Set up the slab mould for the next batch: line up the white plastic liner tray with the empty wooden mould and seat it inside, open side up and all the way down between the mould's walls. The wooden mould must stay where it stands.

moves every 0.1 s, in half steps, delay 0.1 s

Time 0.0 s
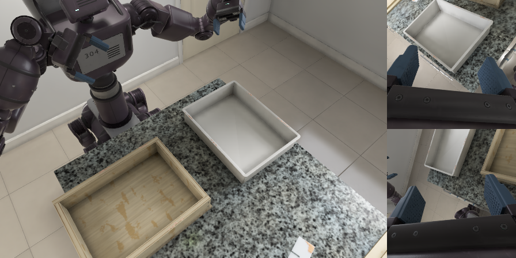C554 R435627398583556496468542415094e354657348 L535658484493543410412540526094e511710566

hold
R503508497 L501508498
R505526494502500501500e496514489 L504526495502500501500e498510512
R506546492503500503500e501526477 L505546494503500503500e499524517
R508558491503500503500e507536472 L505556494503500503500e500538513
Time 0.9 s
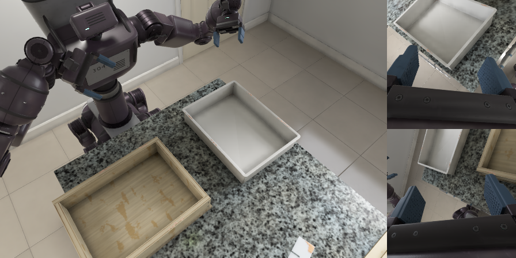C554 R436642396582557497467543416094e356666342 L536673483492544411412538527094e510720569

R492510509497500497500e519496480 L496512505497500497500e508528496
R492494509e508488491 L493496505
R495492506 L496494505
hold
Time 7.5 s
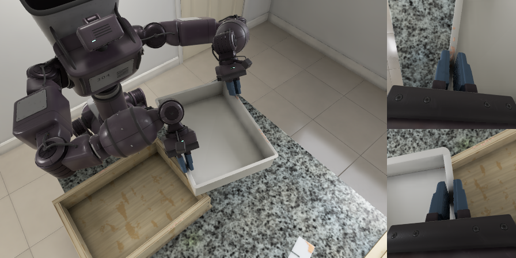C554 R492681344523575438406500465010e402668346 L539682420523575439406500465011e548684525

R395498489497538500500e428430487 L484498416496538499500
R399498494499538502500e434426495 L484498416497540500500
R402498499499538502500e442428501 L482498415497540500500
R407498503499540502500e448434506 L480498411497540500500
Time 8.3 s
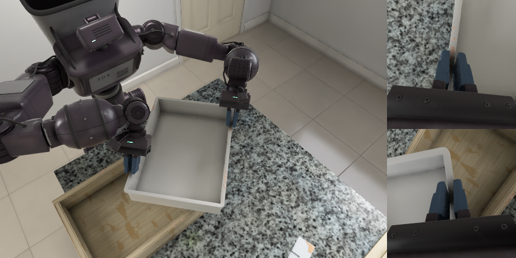C554 R452681343487574434402501520010e376641344 L531682383487574434402501520011e547693488

R424498513499538502500e468452517 L461498403497540500500
R427500513499538502500e471454520 L457500402497538500500
R433500512499538502500e472454521 L451500402497536500500
R436500512497536500500e472462518 L446498406498536499500
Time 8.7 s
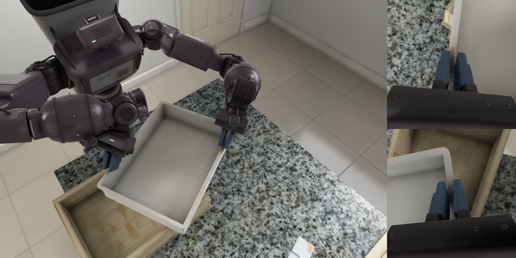C554 R436681346470574440411501546010e369631348 L523682362469574440412501547011e540692466

R438504509497534500500e474472515 L443502406498534499500
R442504501500532500500e467478512 L440504406497530500500
R441504496500528500500e464490506 L436504411497528500500
R442502488500524500500e457502501 L432502415497524500500
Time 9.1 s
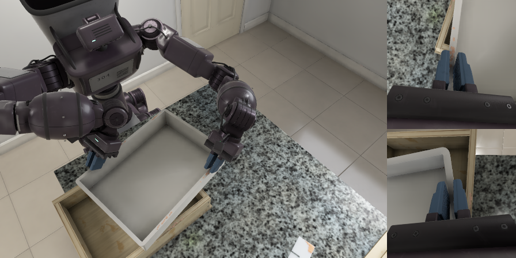C554 R423682347456574448425502566010e362624351 L511683342456574449425502567011e528687445

R441502480499520502500e453510497 L430502421498520499500
R445502475499514502500e450514498 L437502432498514499500
R452500473500510500500e453512500 L445500447498510499500
R464498475500506503500 L458502463
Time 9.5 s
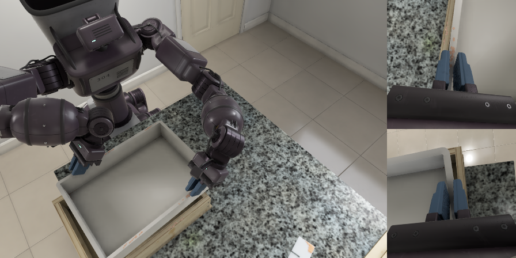C554 R410683343450574455436503576010e352626351 L498683326450574455436503577011e511678428

R474498478 L471502476
R486498489 L483502489
L493502496
R502496501500502500500
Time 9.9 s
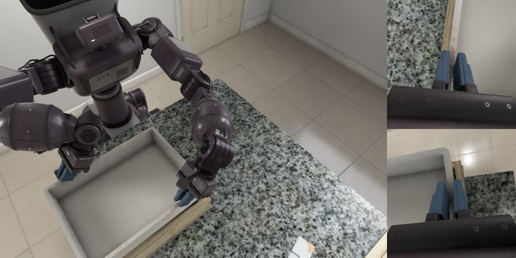C554 R404684339448573456437502578010e345628351 L491683320449574456437503578011e503674423

hold
R499498502
R499508504 L496506502500502500500
R499520507501504498500 L496516502501504498500
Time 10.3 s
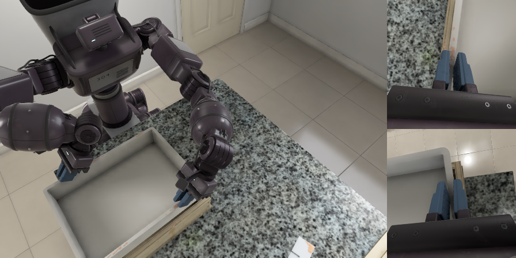C554 R404683339448573456437502578010e345628351 L491683320449574456437503578011e503674423

R499522507 L496518502
R499516504 L497514503
R502508507 L499508507
R504504508 L501504511
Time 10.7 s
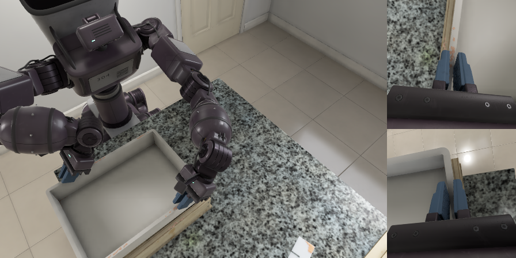C554 R404688340448574457438502578010e346629350 L490687320449574457438503578011e503677423

R502506504 L499506507502500501500
R500512500503502500500 L499512502504502501500
R498516499506502499500 L497520500506502499500
R498518499506502499500 L497522500506502499500
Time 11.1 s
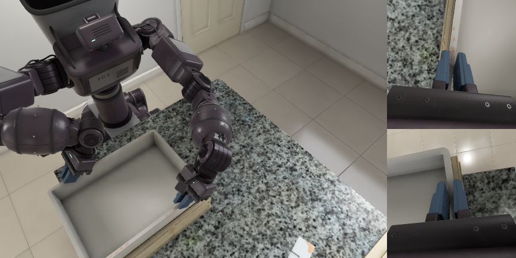C554 R404690340449574457438502578010e346630350 L491689320449575457438503578011e504678424

R500522497 L498526499
R500528497503502500500e505508494 L497530497
R500534500e509506495 L497536500502502501500
R502538501e511506493 L499540502
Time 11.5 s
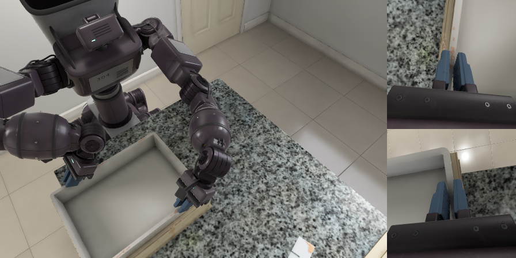C554 R404695339449576459438500578010e347632349 L490695320450576459438501578011e502680423

R502536501 L499534502
R499530502 L497530503
R499522502 L499522502
R500516503 L497514503
